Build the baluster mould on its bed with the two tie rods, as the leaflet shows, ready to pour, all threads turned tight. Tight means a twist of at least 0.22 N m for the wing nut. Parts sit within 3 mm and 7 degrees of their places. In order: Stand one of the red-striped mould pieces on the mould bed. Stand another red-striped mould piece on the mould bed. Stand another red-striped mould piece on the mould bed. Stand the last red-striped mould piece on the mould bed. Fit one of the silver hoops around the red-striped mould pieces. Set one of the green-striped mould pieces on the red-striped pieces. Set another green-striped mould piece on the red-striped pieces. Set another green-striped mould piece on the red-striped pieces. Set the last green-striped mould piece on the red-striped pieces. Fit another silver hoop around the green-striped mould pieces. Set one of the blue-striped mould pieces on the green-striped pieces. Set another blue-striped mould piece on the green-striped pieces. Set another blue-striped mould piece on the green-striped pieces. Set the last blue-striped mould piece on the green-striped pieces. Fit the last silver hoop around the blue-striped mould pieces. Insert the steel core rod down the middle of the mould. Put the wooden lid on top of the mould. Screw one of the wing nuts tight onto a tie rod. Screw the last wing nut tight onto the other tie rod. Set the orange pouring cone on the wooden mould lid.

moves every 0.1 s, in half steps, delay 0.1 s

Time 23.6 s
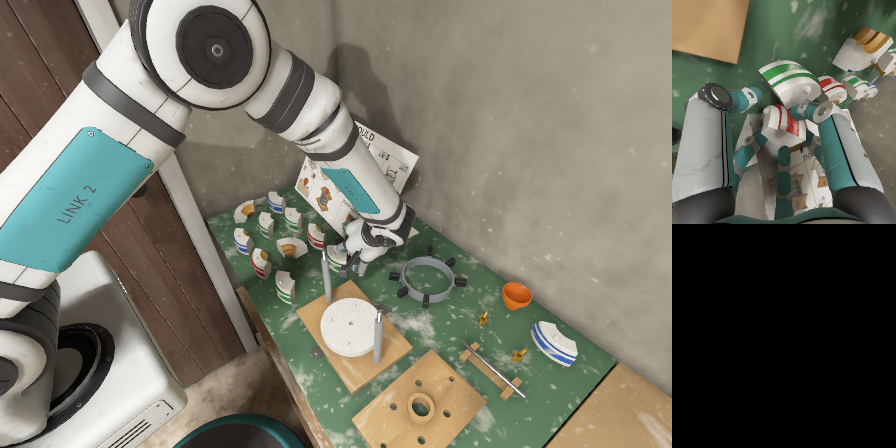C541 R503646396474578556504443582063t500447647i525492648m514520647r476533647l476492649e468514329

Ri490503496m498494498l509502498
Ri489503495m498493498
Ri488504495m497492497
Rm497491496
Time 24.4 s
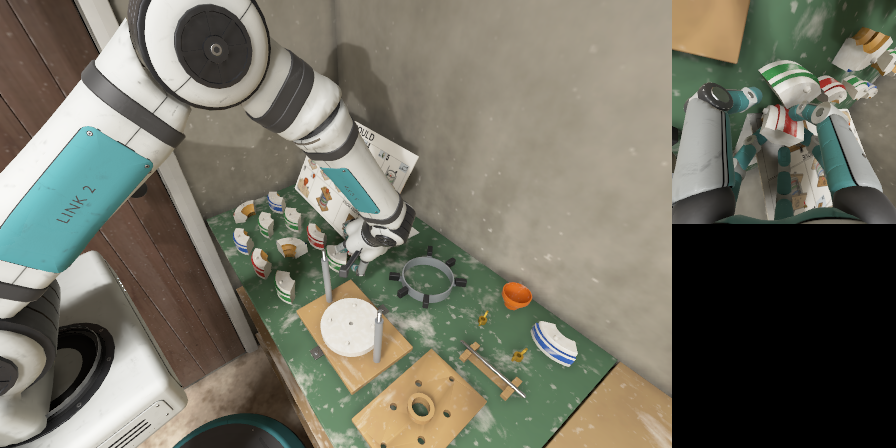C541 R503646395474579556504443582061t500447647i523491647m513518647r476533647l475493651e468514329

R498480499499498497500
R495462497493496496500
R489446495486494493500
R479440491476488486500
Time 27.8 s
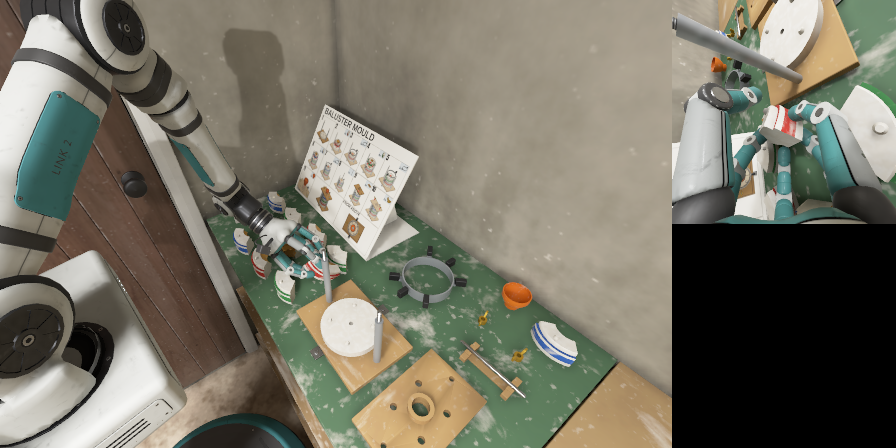C541 R477647381573560467467573560061t500447647i522491647m512517647r476533647l475493651e423515362

R499506497
R499502497
hold
hold
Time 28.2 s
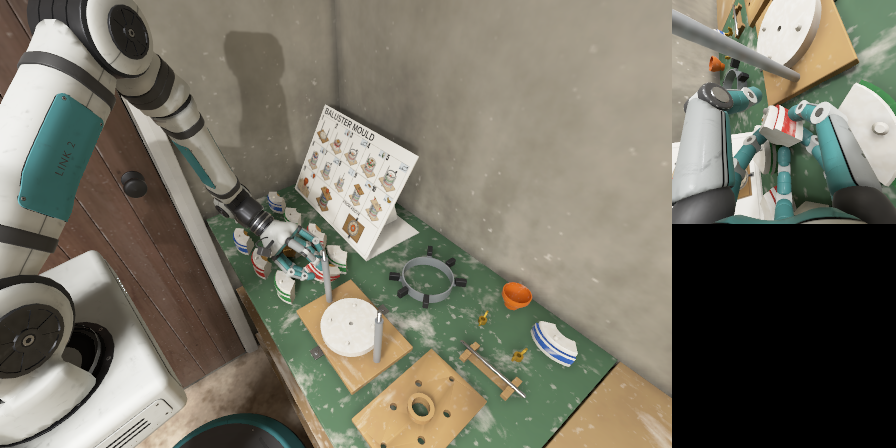C541 R478648381573560467467573560061t500447647i522491647m512517647r476533647l475493651e423517363

Ri506498500m503505500l495498500
hold
Ri505499499m503504499l495498499
Ri506498500m504504499l496499500
Ri506498500m504504499l499500500
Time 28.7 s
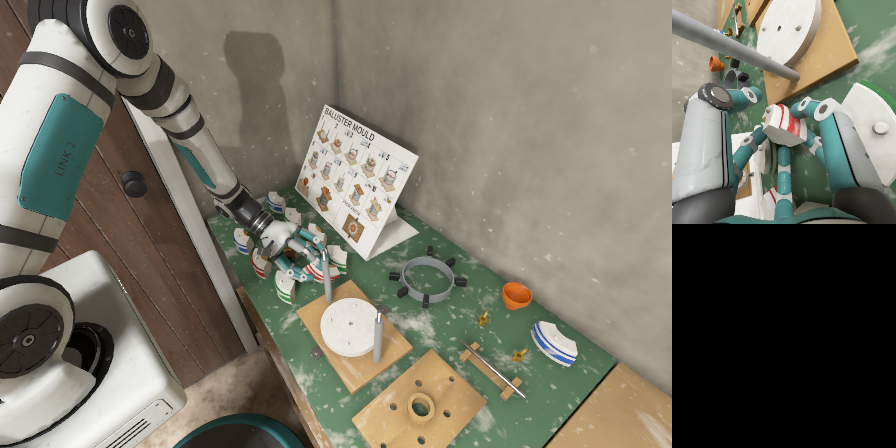C541 R478648381573560467467573560064t500447647i527489647m515522646r476533647l471491651e423517363

Ri504498501m504504499
Rm505506501l501500501
Rm503504501
Rm501502501
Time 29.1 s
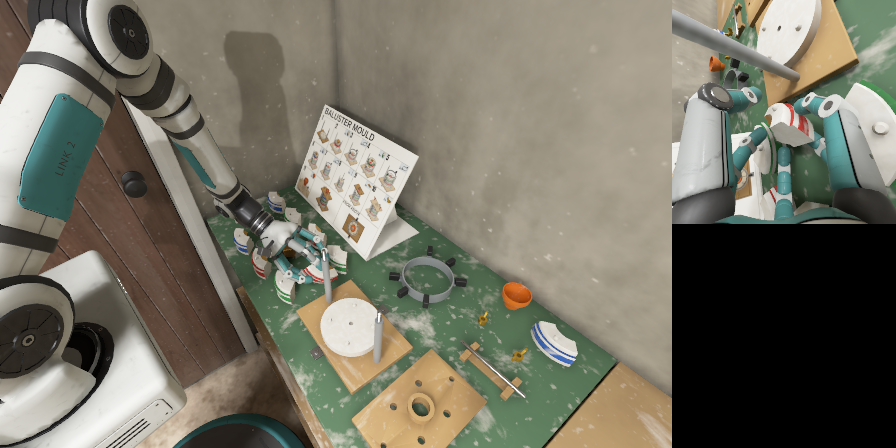C541 R478648381573560467467573560069t500447647i533488648m520527646r476533647l470491651e423517363

Ri499500500
Rm498500501
Rm498499501
Rm498498501
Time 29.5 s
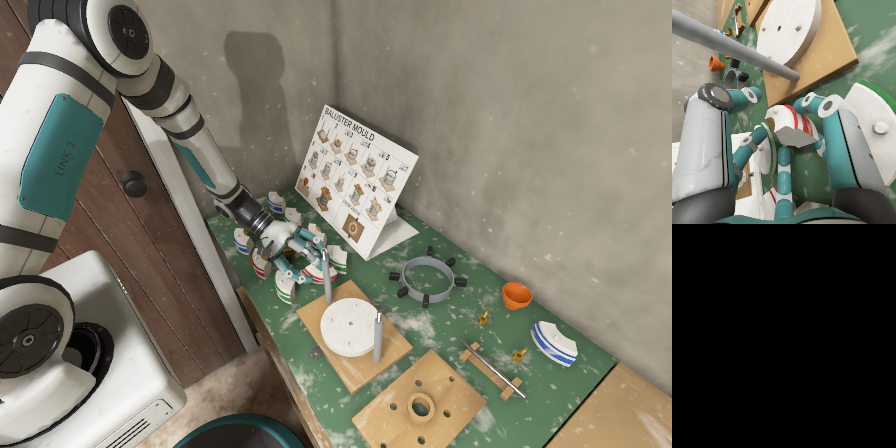C541 R478648381573560467467573560071t500447647i533487648m521530647r476533647l470491651e423517363

Rm498497500
Rm499496498
Rm501498498
R499498497m503500498
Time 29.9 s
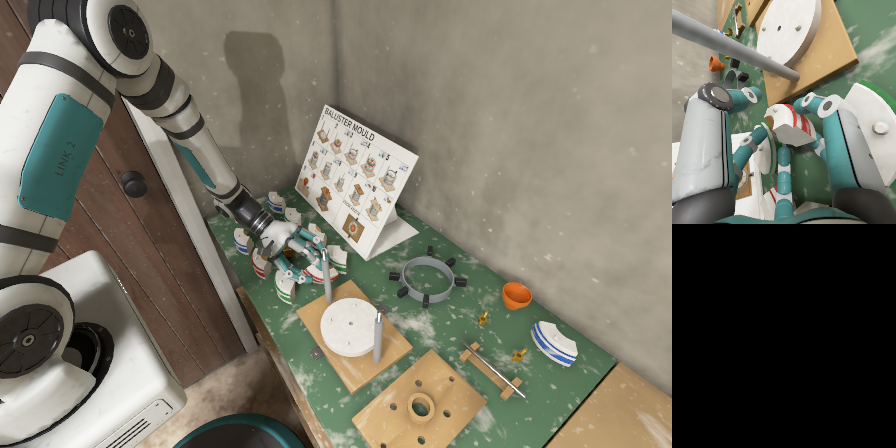C541 R478648381573560467467573560070t500447647i533487648m520528648r476533647l470491651e423517363

R497496498i500501500m504502499
R492492502m504503499
R485486505m502503500
R482482505m499501501
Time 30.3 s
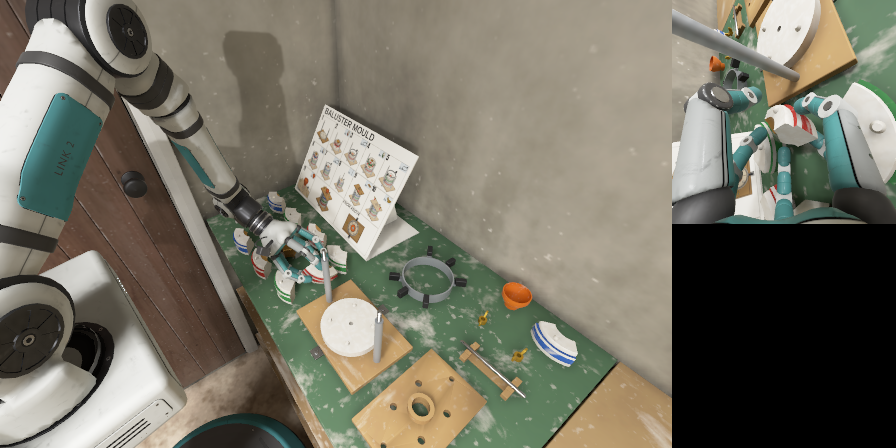C541 R477648381573560467467573560072t500447647i533488648m523530646r476533647l470491651e423516363

R480482506m495498502
R480482506m494498501
R481482507m494497501
R481482507m495495500
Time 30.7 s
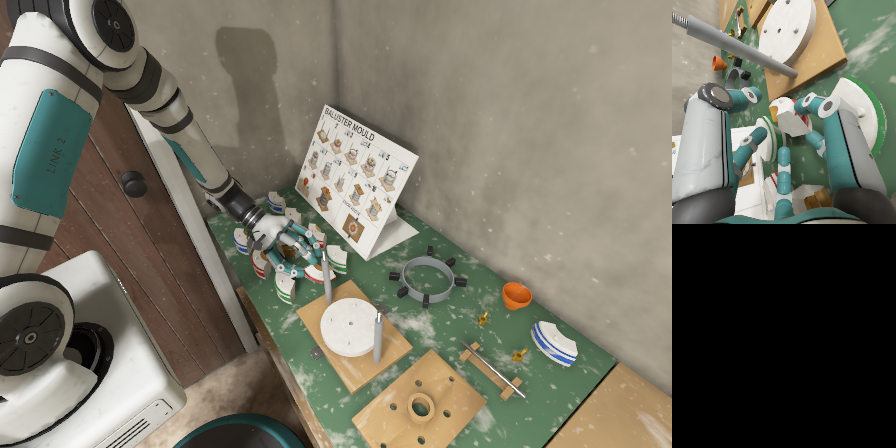C541 R473645383573560467467573560071t500447647i533488648m520531648r476533647l470491651e420514362

R481484507i500500499m500497500l500500499
R485486505i501500499m503500499l495498499
R492490502m504502499
Ri502500499m503502499l495498499
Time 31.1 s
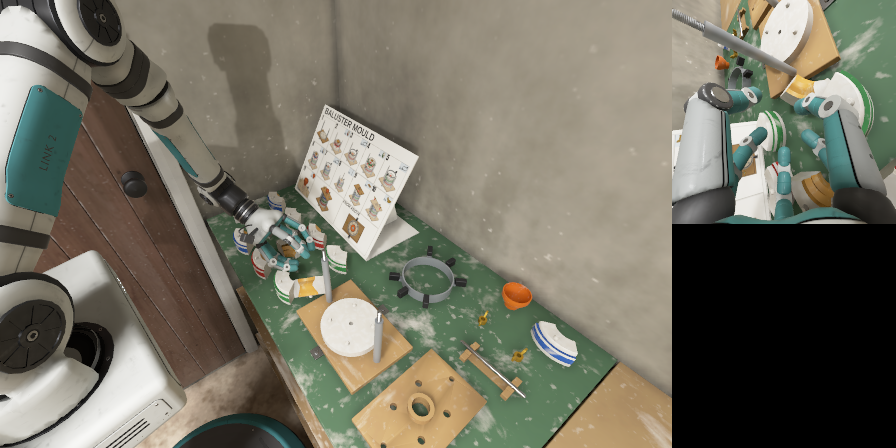C541 R469641385573560467467573560069t500447647i533488647m518527647r476533647l470491651e417512361

Rl496499499
Ri501501500l498499498
Rm501501500l500500498
Rl502500498
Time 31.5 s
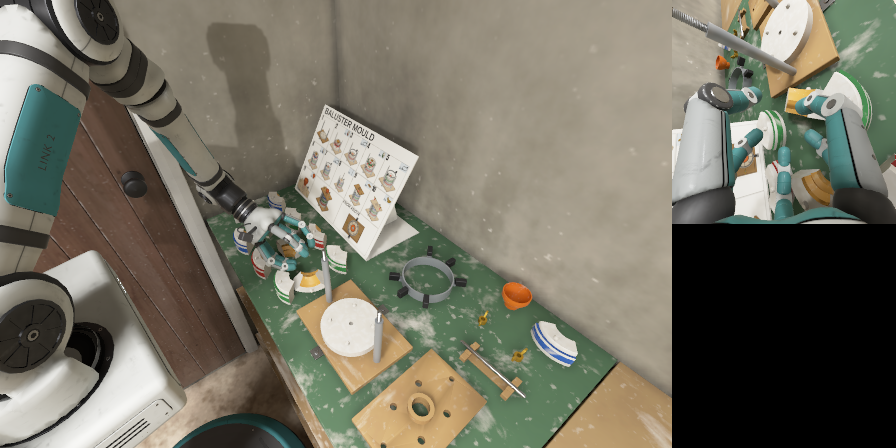C541 R468641385573560467467573560071t500447647i534488646m521529646r476533647l464489649e417512361

Rl502501498
hold
Rl501500499
hold
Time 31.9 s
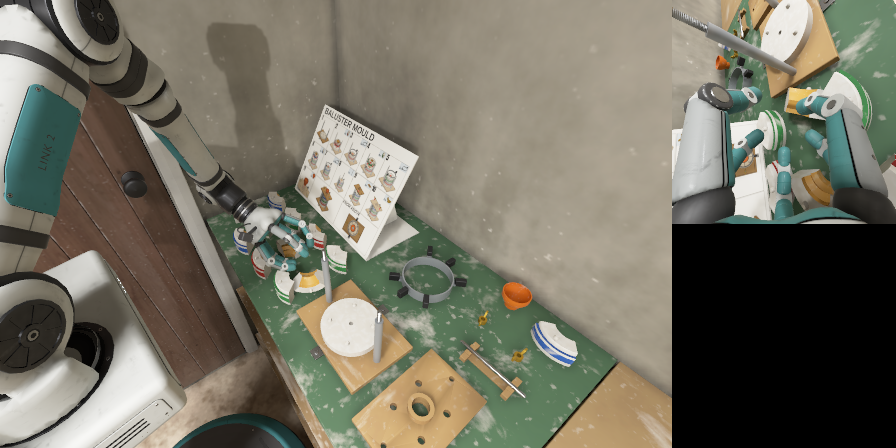C541 R468641385573560467467573560071t500447647i535489647m521530647r476533647l467490647e417512361

hold
hold
hold
hold
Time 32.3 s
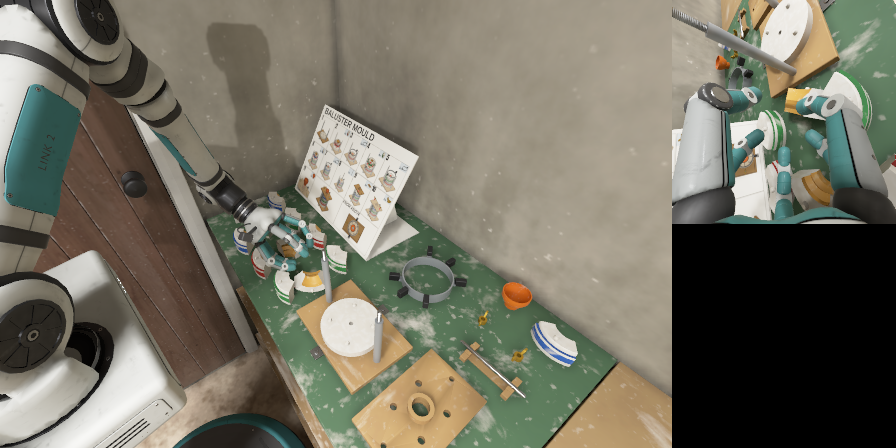C541 R468641385573560467467573560071t500447647i535489647m521530647r476533647l467489646e417512361

hold
hold
Rt500483500i494502500m497495501r492510502l492498500
hold
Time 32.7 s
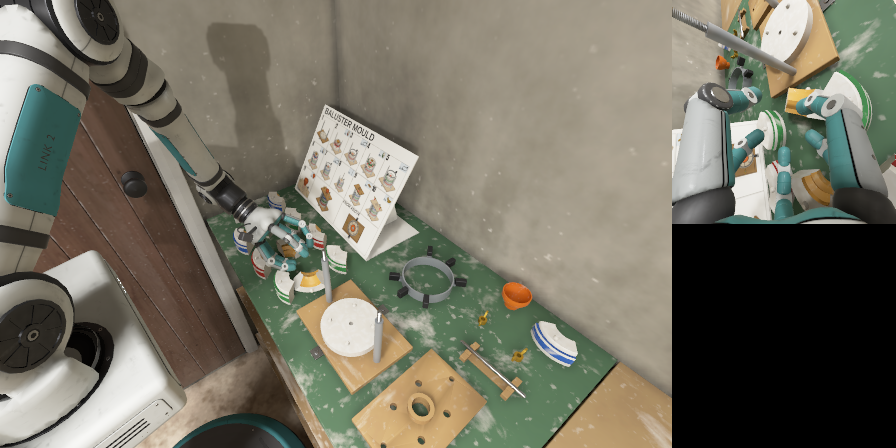C541 R468641385573560467467573560071t500447647i535489647m521530647r476533647l467489646e417512361

Rt500482498i493502500m496495500r492511501l492497500
Rt500487498i494502500m496494499r492511500l491497500
Rt500490499r492511500
Rt500494500r492511499
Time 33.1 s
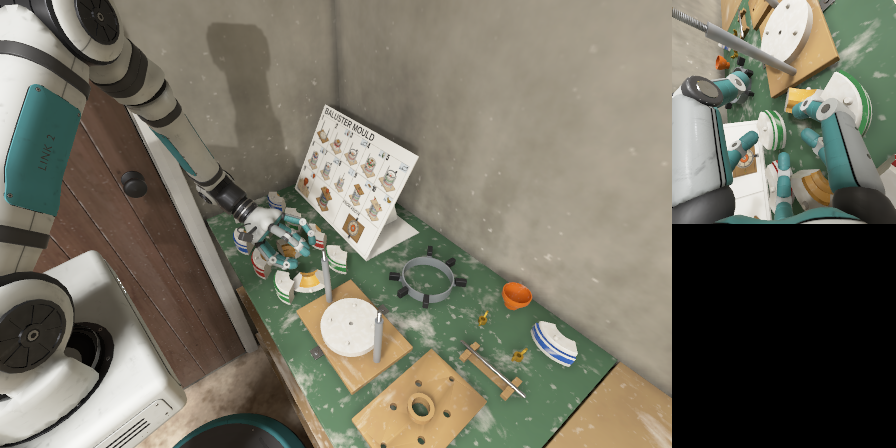C541 R468641385573560467467573560091t500426646i528491647m518524647r467546649l458486647e417512361

Rt500495500m499499500r492511499
Rt500495500r492511498
Rt500494499r492511497
Rt500494500r492511497
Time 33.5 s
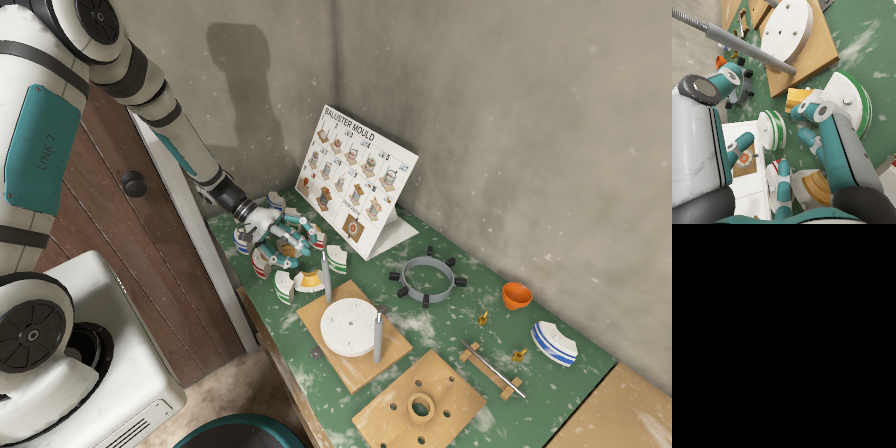C541 R468641385573560467467573560106t500417645i525492647m516521647r457559648l453485646e417512361

Rt500494499r493510497
Rt500494499r495507498
Rt500493498r496506498
Rt500494498r496505498
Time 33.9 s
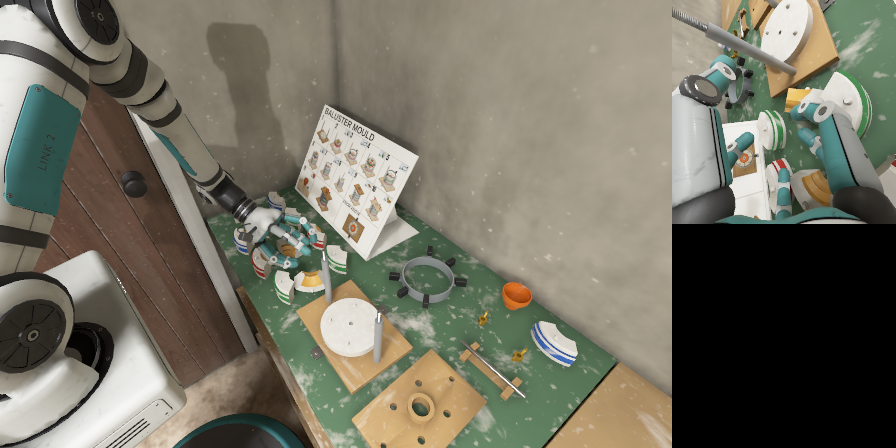C541 R469641385573560467467573560120t500410644i525492647m516521647r448571645l453485646e417512361

Rt500494498r497505498
Rt500495498r497504499
R499492497501504503500t500495498r498503499
R499486497502508504500t500495498r498503499
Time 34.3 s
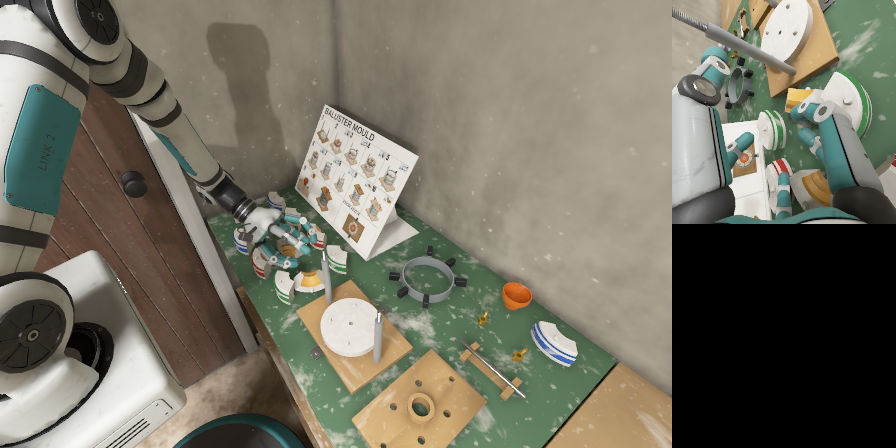C541 R468641385573560467467573560131t500402642i525492647m516521647r444577643l453485646e417512361

R503464495505522511500t500495498r497503498
R506438494508536517500t500495498r497503499
R509424494513550523500t500495498r498503499
R507424490517556525500r499502499
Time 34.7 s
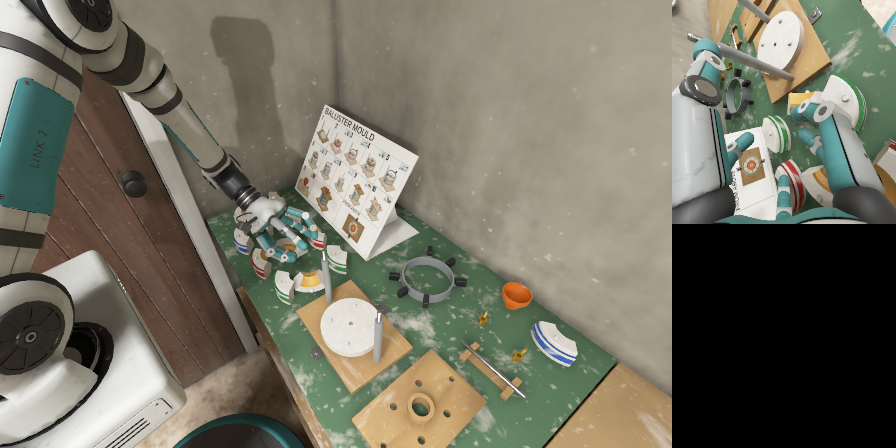C541 R469634385562566458472569567138t500395639i525492647m516521647r441581641l453485646e420507356

R507440490521558523500t500500499
R508462488522560522500t500502501
R508482488524560518500t500501500
R508494488527560518500t500499500
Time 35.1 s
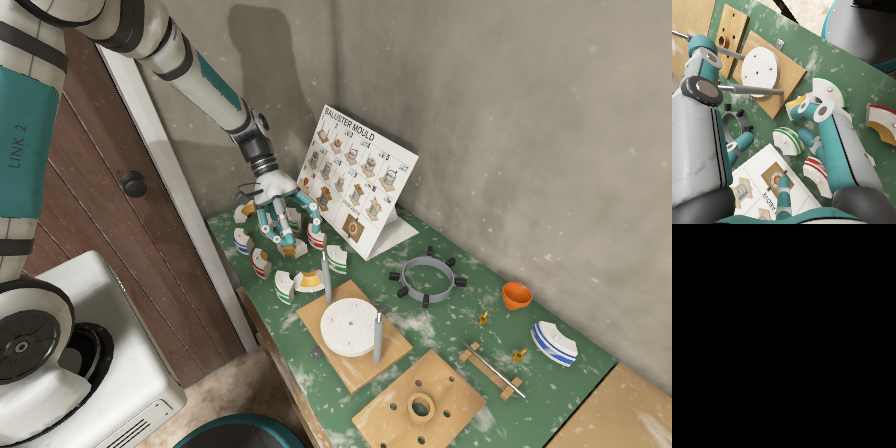C541 R469622383529581450494554584141t500393638i525492647m516521647r440582640l453485646e427499346

R509496487529558514500t500499499
R507496486529558510500
R505496484530558505500t500501500
R505498484531560504500t500499500
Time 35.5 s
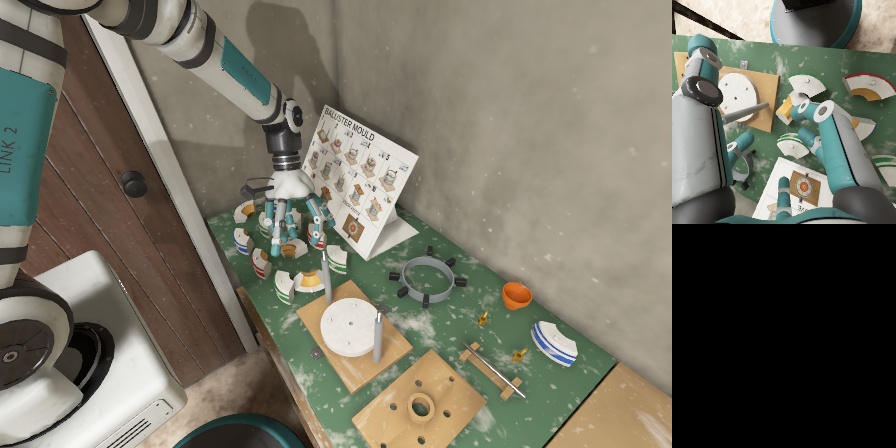C541 R470622381500592462527537589141t500393638i525492647m516521647r440582640l453485646e433496338

R505502484532558502500
R503508485533558498500t500501500
R503528485530558494500t500502501
R503552485530558491500t500501500
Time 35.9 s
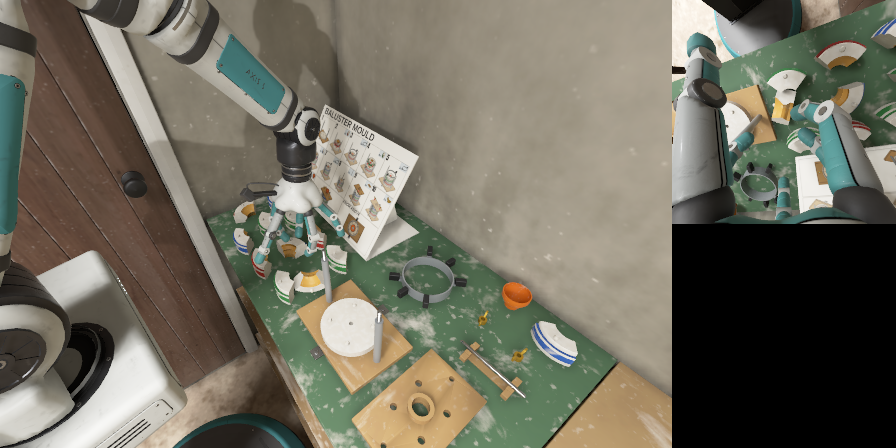C541 R470623379488598487564518575141t500392638i525492647m516521647r440582640l453485646e434490328

R502568487527552489500t500499499
R500572488522544488500
R499556490514530493500
R500532493508516496500
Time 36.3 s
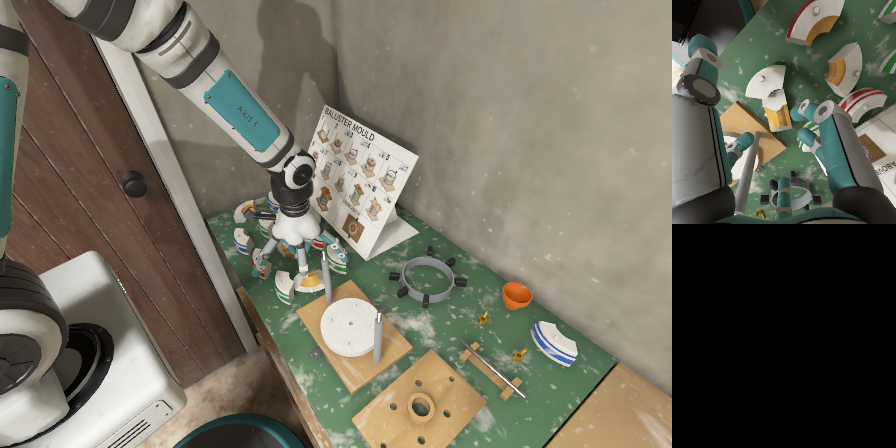C541 R471636377495599510589500546141t500393638i525492647m516521647r440582640l453485646e437491327

R501510496
hold
R499500497
hold
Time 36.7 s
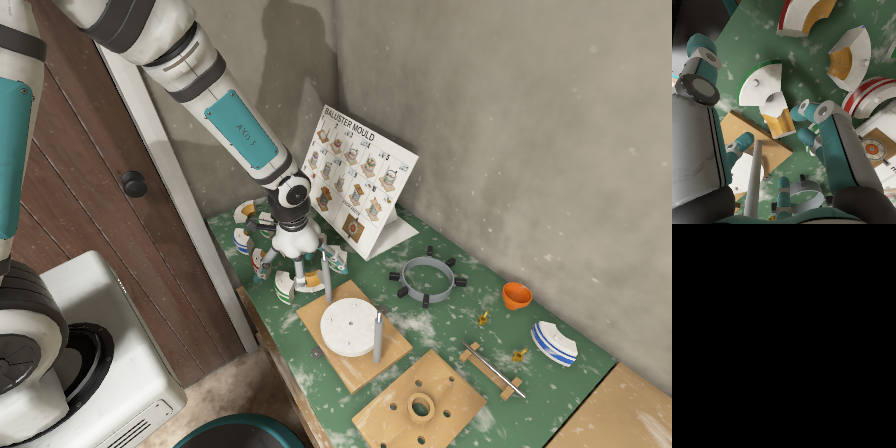C541 R471641377498599513592497540141t500393637i525492647m516521647r440582640l453485646e438492328

hold
hold
R499500497
R498504499501500498500
R498516499499500497500
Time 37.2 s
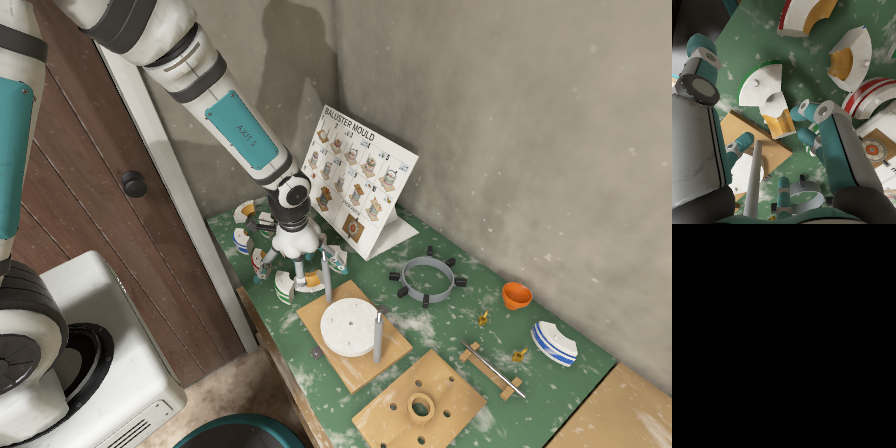C541 R471641377498599513592497540141t500393637i525492647m516521647r440582640l453485646e438492328

R497526501499500497500
R499534502
R499536502
R499534502
